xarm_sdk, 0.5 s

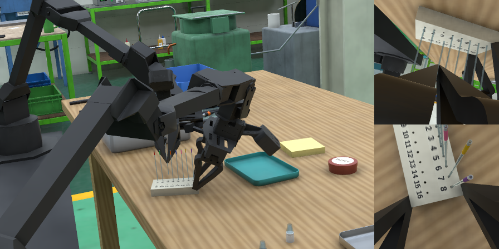R 416 -36 21, -39 19 -90, 29 95 8, 49. L 367 6 63, -20 -82 -53, 97 -24 0, 0. Camera 176 -1067 424, 21 94 -27, 97 -24 -8
right.set_servo_cartesian([416.3, -35.8, 21.0, 175.1, -25.3, 165.0])
right.set_gripper_position(634)
left.set_servo_cartesian([366.5, 6.2, 62.9, 180.0, 58.0, 76.2])
left.set_gripper_position(6)

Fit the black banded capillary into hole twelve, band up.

right.set_servo_cartesian([416.2, -35.7, 20.9, 175.2, -25.3, 164.9])
right.set_gripper_position(506)
left.set_servo_cartesian([340.5, 25.3, 71.6, 183.5, 46.7, 107.0])
left.set_gripper_position(0)
